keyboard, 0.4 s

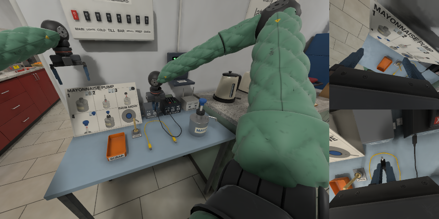R -63 365 647, -8 98 18, 92 0 39, 11. L -475 160 583, 0 100 0, 77 0 64, 110. Camera 494, 0 50 86, 100 0 0

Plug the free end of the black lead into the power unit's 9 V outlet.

R> a33 f64 w11 e2 x11 L> r1 s2
